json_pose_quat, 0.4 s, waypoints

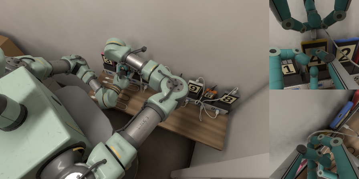R 507 148 1030, 52 20 -83, -73 -39 -56, 15, tips 0 27 100, 8 -6 137, -7 -6 137. L 487 144 973, 95 31 0, 28 -86 42, 10, tips 0 0 147, 16 -10 108, -17 -10 109. Base. Camera 169 -295 1705, 28 39 -88, 75 -66 -5
{"right": {"position": [0.507, 0.148, 1.030], "rotation": [0.234, -0.814, 0.502, -0.177], "gripper": 0.015, "thumb": [0.000, 0.027, 0.100], "index": [0.008, -0.006, 0.137], "middle": [-0.007, -0.006, 0.137]}, "left": {"position": [0.487, 0.144, 0.973], "rotation": [0.043, 0.659, 0.259, 0.705], "gripper": 0.010, "thumb": [0.000, 0.000, 0.147], "index": [0.016, -0.010, 0.108], "middle": [-0.017, -0.010, 0.109]}, "base": [0.000, 0.000, 0.000]}

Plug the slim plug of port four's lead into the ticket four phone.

{"right": {"position": [0.508, 0.148, 1.033], "rotation": [0.228, -0.816, 0.503, -0.173], "gripper": 0.000, "thumb": [0.000, 0.028, 0.099], "index": [-0.003, 0.001, 0.135], "middle": [0.002, 0.002, 0.136]}, "left": {"position": [0.491, 0.145, 0.973], "rotation": [0.043, 0.659, 0.260, 0.705], "gripper": 0.013, "thumb": [0.000, 0.006, 0.150], "index": [0.016, -0.010, 0.109], "middle": [-0.017, -0.010, 0.108]}}
